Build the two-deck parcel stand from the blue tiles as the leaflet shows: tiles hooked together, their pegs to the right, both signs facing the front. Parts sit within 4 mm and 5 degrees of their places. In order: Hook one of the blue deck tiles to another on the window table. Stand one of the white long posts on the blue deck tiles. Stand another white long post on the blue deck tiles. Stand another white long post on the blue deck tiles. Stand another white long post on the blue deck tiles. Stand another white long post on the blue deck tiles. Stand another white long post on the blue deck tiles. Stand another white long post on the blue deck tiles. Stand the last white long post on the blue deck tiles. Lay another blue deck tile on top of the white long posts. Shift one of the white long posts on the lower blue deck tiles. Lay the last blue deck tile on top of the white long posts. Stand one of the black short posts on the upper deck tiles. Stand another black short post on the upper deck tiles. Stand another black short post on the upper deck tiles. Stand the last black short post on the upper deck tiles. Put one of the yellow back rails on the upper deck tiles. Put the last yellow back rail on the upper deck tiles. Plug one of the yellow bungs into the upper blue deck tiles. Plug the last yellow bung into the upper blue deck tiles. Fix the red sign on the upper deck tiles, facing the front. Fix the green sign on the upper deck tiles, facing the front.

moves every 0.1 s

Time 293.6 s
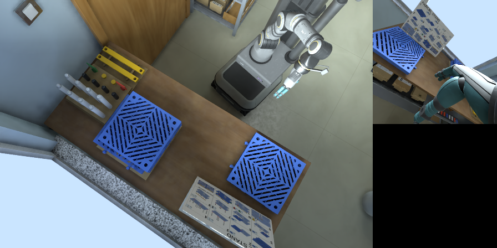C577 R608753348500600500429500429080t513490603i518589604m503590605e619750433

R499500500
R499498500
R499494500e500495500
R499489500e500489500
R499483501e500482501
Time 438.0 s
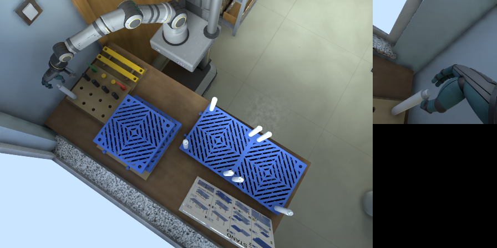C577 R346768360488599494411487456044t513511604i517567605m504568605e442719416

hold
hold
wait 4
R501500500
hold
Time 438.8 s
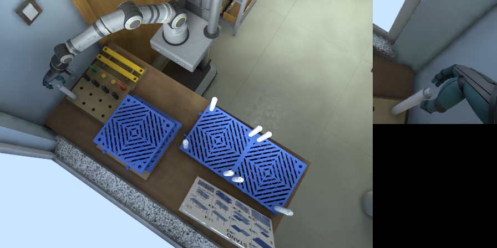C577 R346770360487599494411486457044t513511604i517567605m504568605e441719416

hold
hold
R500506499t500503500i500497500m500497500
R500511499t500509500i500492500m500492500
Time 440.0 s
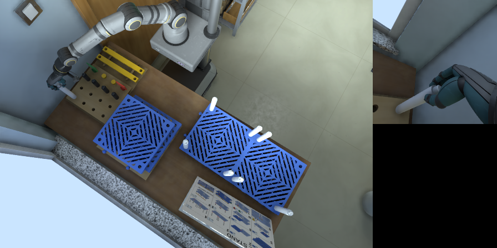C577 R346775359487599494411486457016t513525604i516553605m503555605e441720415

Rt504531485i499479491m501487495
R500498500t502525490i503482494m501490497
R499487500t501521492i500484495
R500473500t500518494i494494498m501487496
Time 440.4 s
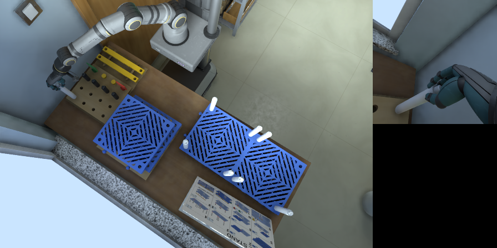C577 R346773359488599494411486457013t512527603i520548604m502557606e441720415

R501457499t502515495i496495498m502490496
R505447498t503512496i499496498m502489495
R515448495500498500500t503511497i499498499m501491496
R526454492500496500500t502510497
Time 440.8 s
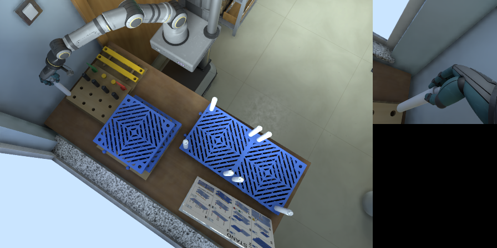C577 R349757358487599494411486456014t513526604i518549604m503556606e443717416

R530465491500495500500
R528475492500496500500i500497499
R518486494t500513496i500496499m501491497
Rt500514496
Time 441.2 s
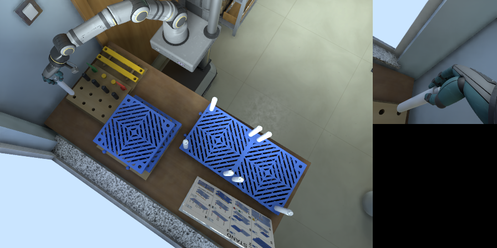C577 R358748356487599493413486452014t513526604i518549604m502556606e449710418

R502498499i499495498m502490496
hold
Rt500513496
hold
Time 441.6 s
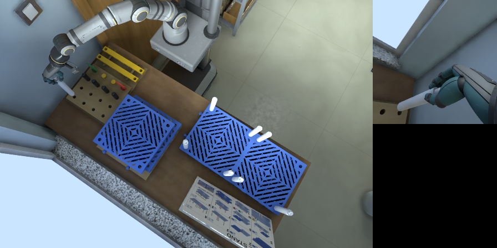C577 R358748356488599493413486452013t513526604i517548604m504555605e450710418

B500505500
B499514500
B498525500
Ri500496499m500489496 B497535500
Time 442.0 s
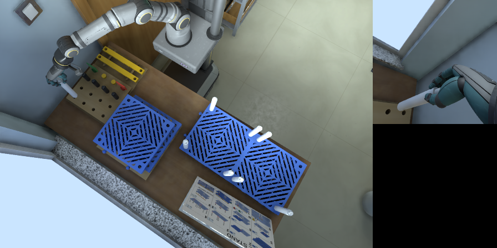C577 R364748352488599493413486452013t513526604i517548604m504555605e454710415

B497544500
B496552499
B496559499
Ri500497499m500490496 B495565500
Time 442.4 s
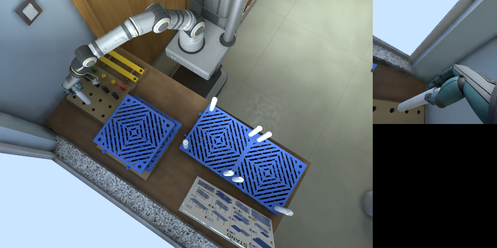C577 R382748342488599493413486452013t513526604i517548604m504555606e472710406

Rt500513496 B495569500
Rt500512496i500498499 B495572500
B495574499
Ri500498500 B495573499
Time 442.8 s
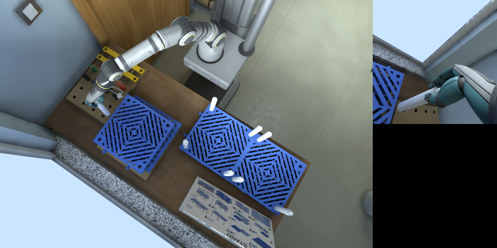C577 R408748328488599493413486452013t513526604i517548604m503555606e497710391

B495571499
B495567500
B495562500
Rt500511497 B496555500
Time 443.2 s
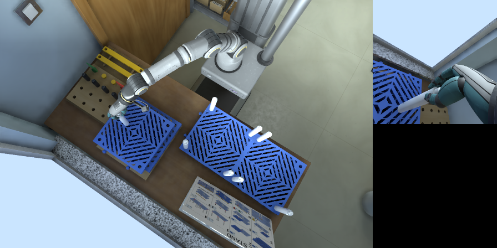C577 R431748315488599493413486452013t513526604i518548605m503555606e521710378

Ri500499499 B497547500
Rt499510497 B497539500
Rt499510497 B498529500
Ri500499500 B499518500
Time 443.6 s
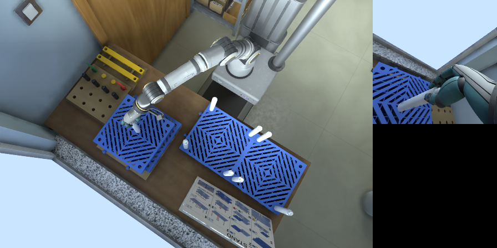C577 R444748307487599493413486452013t514526604i518549604m503555605e535710370

Rt499511497 B500508500
Ri500498500
hold
hold
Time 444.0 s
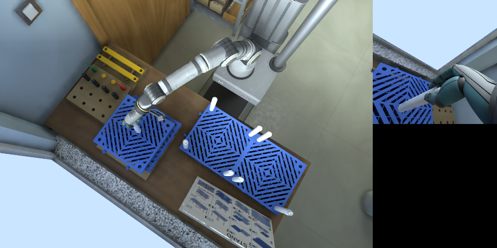C577 R445748307488599493413486452013t514526604i518548605m503555605e537710369

R513499499500497500500t499510497i500499500
R528499499500494500500
R547499498500490500500t499509497i500500499m501491496
R559499497501487500500
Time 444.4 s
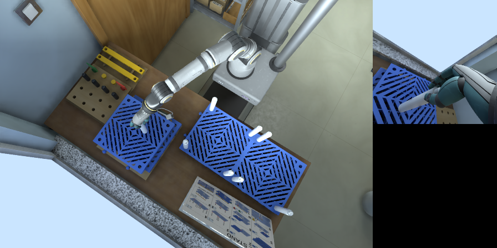C577 R455748306488599492417485446013t514525604i518548604m504555605e542705372

R567499496501485499500t499511497
R570499496501484499500t499514496i499497500m500490496
R570499496500484499500t500520493i499493498m500488495
R570499495500485499500t500521492m500487495
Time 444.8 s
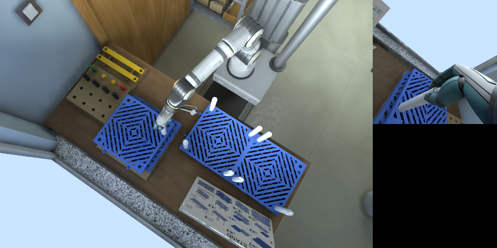C577 R479748305489599490429486431012t514526604i517548604m504555605e556696382

R569499493501485499500t500519493
R569499490501485499500t500517494i500496499
R568499487501485499500t499515495i500497499
R569499484501485499500t499514495i500498499m500489495
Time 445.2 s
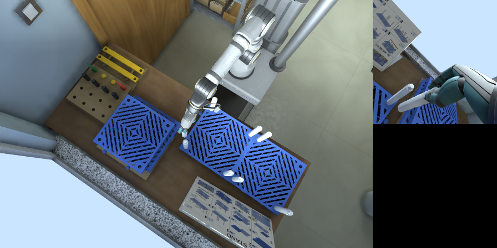C577 R503748302491599489442486420012t514526604i518548604m504555606e566693390

R568500482501485499500t499512496i500498500m500490496
R567500482501485499500t499511497i500499500
R567500482501485499500t499510497
R567500482500485499500i500499499m501491496
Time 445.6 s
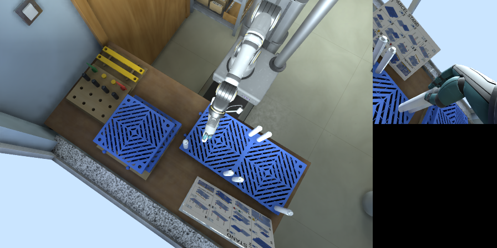C577 R527748296493599489457487411013t513526604i518548605m503555606e572692395

R567500482500485499500t498509498i500500499m501492497
R567500482500485499500t498508498
R567499482501485499500t498510497m500490496
R567500482501485499500t499512496i500499500
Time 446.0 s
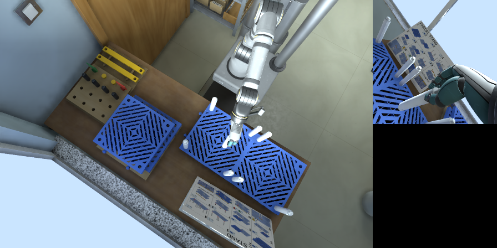C577 R551748290496599488473488404013t513525604i518548604m503555606e574692397

R567500482500485499500
R567500482500484500500t499513496i500498500m501489496
R567499482500484500500
R567499482500484499500t499512496
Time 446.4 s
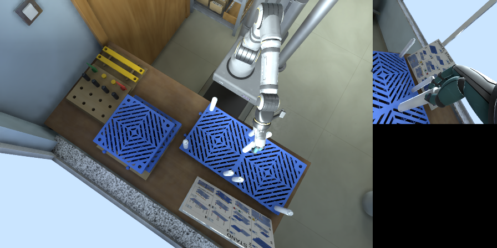C577 R574748284498599488492488401012t513526604i518548605m503555606e574692394

R567499482500485499500t499511496m501490496
R567500482500485499500
R567500482500485499500t499510497i499500500m500491496
R566500482500485499500m500489496
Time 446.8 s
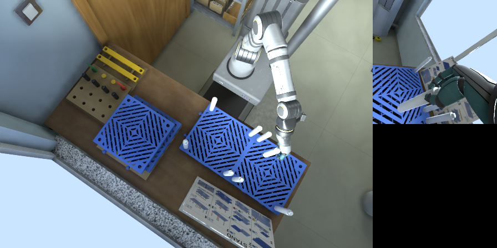C577 R595748279500599489507489401013t513526604i518548605m504555606e573693386

R566499482500485499500t499511497i500499500
R566499482500485500500
R567499482500485500500
R566501482500485499500t499511497m501491496
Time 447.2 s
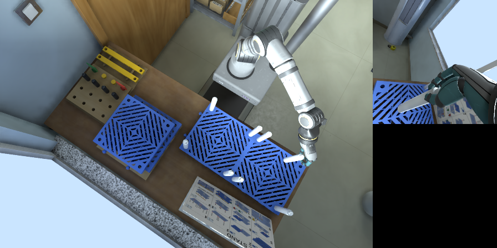C577 R622748272502599490527490404013t513526604i518548605m503555606e573697372

R565508483499486499500t499510497
R560518484499487499500t499509498i499500500m501492497
R549534487499489499500t499508498
R535545490500492499500
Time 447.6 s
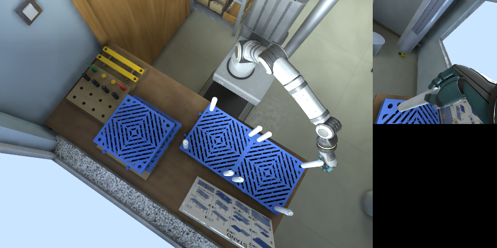C577 R642755267504599490541489409013t513525604i517548605m504555606e579705359

R519547495i500501500
R508539498t499508498
R501524500t499507498m500493497
Rt499505499i500501500m500494498
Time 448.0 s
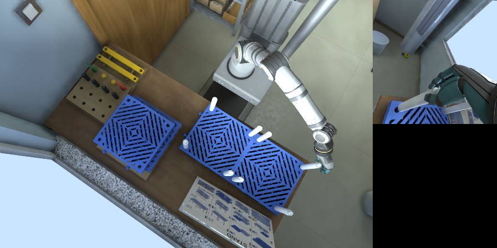C577 R646768266505599490543489410014t513525604i517549605m504555606e582709354

Rm500493497
Rt499506498m500492497
Rt499505498i500498499m500494498
Rt499504499i500499500m500495499
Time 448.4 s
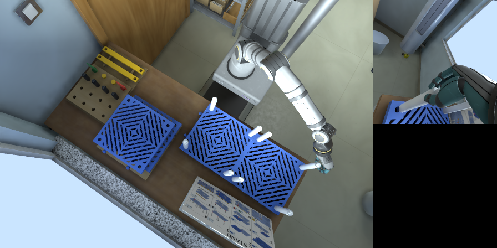C577 R646768266505599490543489410014t513524604i517549604m503554606e582709354

Rt499505499i500498500
Rt499508498i500498499m500494498
R498499500
Ri500498499
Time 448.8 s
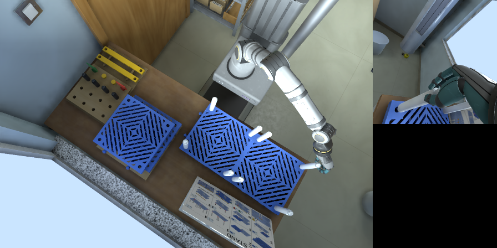C577 R645768266505599490543489410013t512524604i517547604m503554606e582709354

Rt500509498m501493497
Rt500510498i500498500m501492497
hold
hold
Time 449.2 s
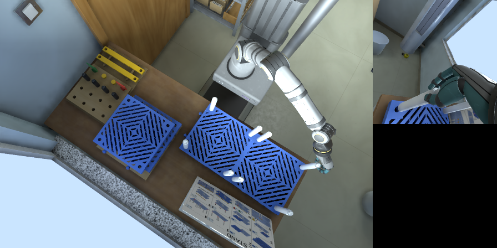C577 R645768266505599490543489410013t513525605i517547604m503554606e582709354

R501500503t499508498i500499500m500493498
R502501505t499506498i500501500m500494498
R502506505t499505499
R500510503t499504499i500501500m501495498
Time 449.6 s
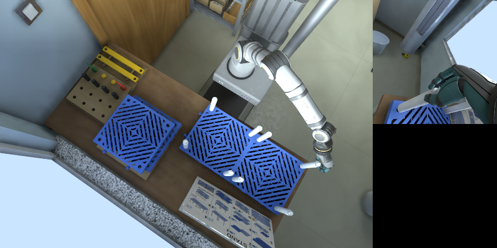C577 R646769268505599490543489410014t513524605i517548604m503554606e583709355

R499509502
R499505501
hold
hold
hold
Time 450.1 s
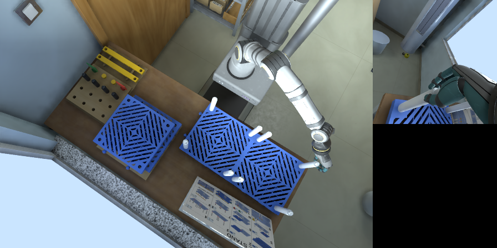C577 R646772268505599490543489410014t513524605i518548604m504554606e583709355

R500502499t500503499m500496499
R502505498t500501500m500499500
R502506498t500499500m500501500
Rt500499500i500502500m500501500
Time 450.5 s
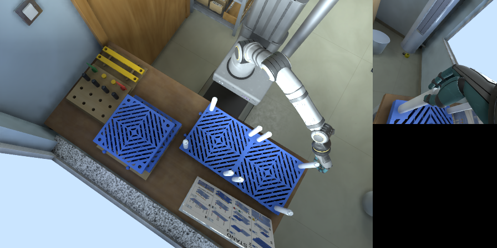C577 R647773267505599490543489410016t513523605i518548605m504556607e584710354

R499501499t500498500i500503500m500502500
R499499500t500497500i500504500m500503500
R499491500t500495499i500508500m500505499
R499482500t500491500i500513501m500509499
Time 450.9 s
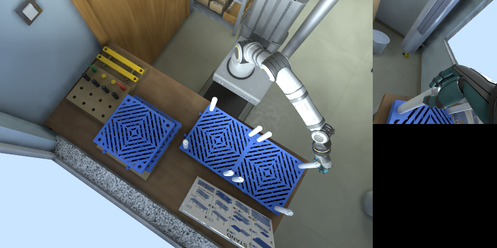C577 R647772267505599490543489410025t513519605i518554605m504559606e584710354

R499471500t500490500i500515501m500510499
R499466500
R500467501i500506500
R499474500
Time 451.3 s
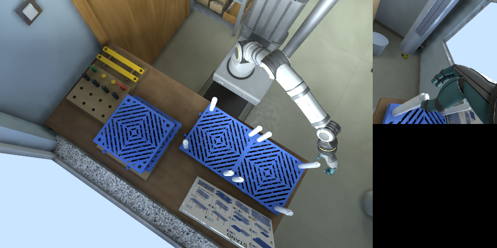C577 R647762267505599490543489410044t512511605i518567605m504568605e583708355

R499484500500499500500
hold
hold
hold
R485501504500504500500t500504500i500497500m500497500
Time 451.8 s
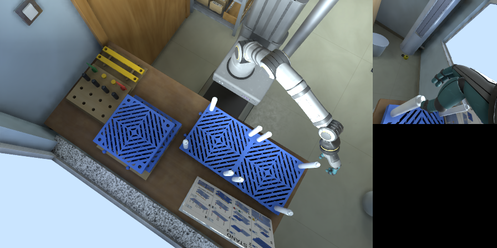C577 R647759267505599490544489411045t512510605i518568605m504568605e582708356

R469503508501509500500t500507500i500492500m500491500
R451505513502514499500i500495500m500492500
R441506515502517499500t500505500i500495500
R436507517503519499500t500505500i500496500m500496500
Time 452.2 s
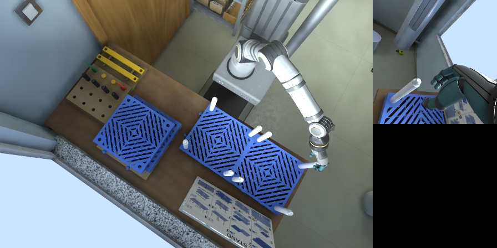C577 R634761270504599491531490406031t513517605i518562605m504560605e578702363

R434507517503519499500t500503499i500497499m500498499
R433507517503519499500t501514497i500490498m500494499
R433507517503519500500t500503500i500498500m500499500
R432508517503520500500t501511497i500493499m500496499
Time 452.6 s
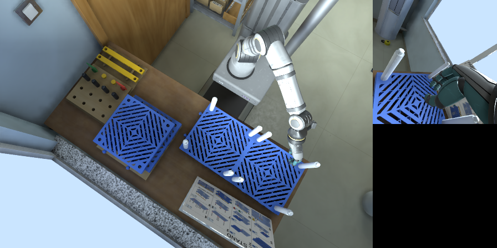C577 R611763276504600493509493401016t513526603i518554604m504556605e574696374

R433508517503520500500t500495501i500503501m500502500
R433508517503520499500
R433507517503520499500m500502501
R433506518503520499500
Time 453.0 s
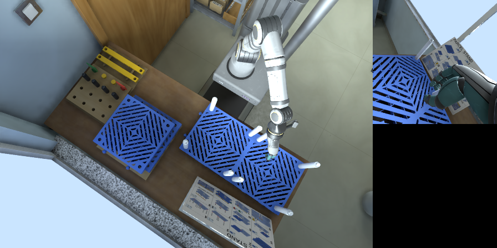C577 R588766281504600495485496401022t513522604i518557605m504557605e572694382

R433504518503520499500i500501500
R434503519503521498500
R433501519502522498500
R433501520502523498500
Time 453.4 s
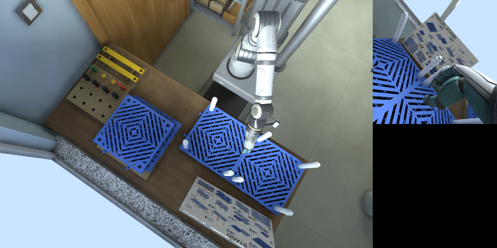C577 R565767288505600497461499408024t513521604i518557605m504557605e571693387

R433500520502523498500
R433500520502523498500
R434499520502523498500
R434500522502523498500
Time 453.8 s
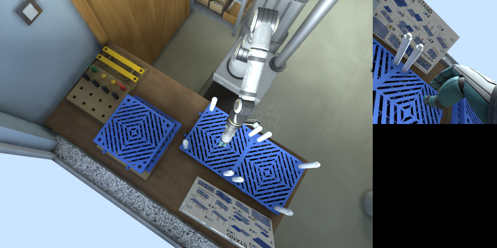C577 R542767294507600498437503422024t513521604i518558605m504557605e570693389

R435500523502523497500
R435500526501523497500
R436499527501523497500
R436500529500523498500
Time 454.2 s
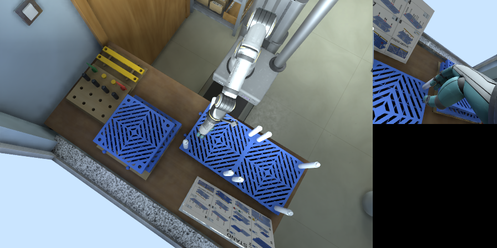C577 R520768302510599497419507442024t513521604i518558605m504557605e567693388

R437500530500524498500
R437501530500524497500
R438501530500523497500
R438503530500522497500
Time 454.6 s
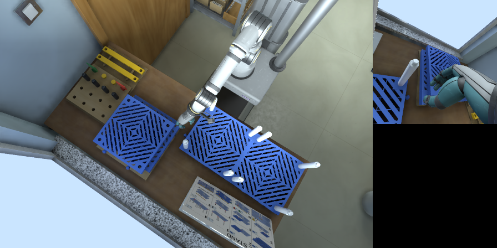C577 R498768312513599494406510468024t513521604i518558605m504557605e562694384

R439505531500522498500
R439509532500521498500
R440512532499520498500
R440515532499519498500
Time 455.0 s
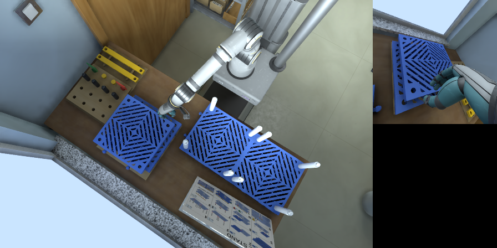C577 R477770323514598490401513492024t513521604i518558605m504557605e554697379

R441516532499519499500e466516489
R441517532499519499500e464519490
R442517532498520499500
R442517532498519498500
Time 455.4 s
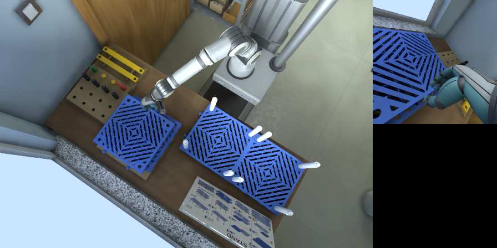C577 R457776333514598485402516515024t513521604i518558605m504557605e542703375

R442517532498519498500
R441517532498519499500
R442518532499519499500
R445517530499518499500
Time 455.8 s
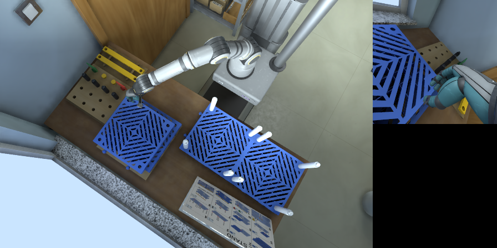C577 R436782344512597480409519536024t513521604i518558605m504557605e528716373

R450518527499516499500
R464521520499512500500
R478524511499507500500
R491518504
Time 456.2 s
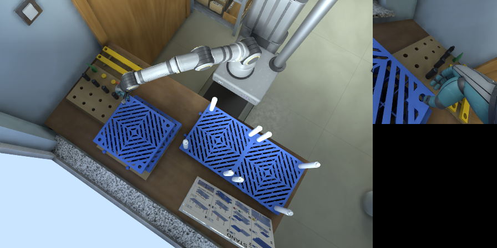C577 R422789352511597478416521550024t513521604i518558605m504557605e516733374

hold
hold
hold
hold
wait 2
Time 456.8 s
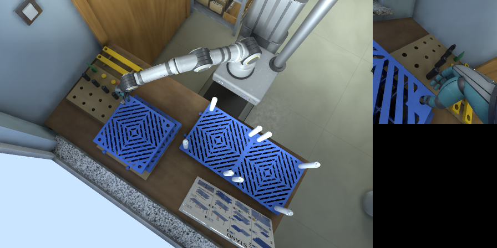C577 R421791352510597477416521550024t513521604i518558605m504557605e515735374

R501500500
hold
hold
hold
R500507499
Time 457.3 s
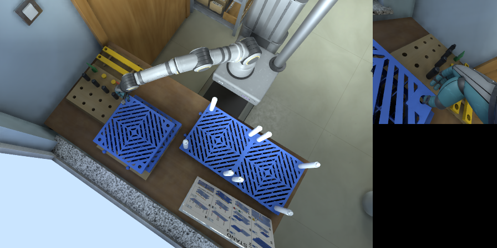C577 R421792352510597477416521550024t513521604i518558605m504557605e515734374

R500514499
R500519499
R499517500
hold
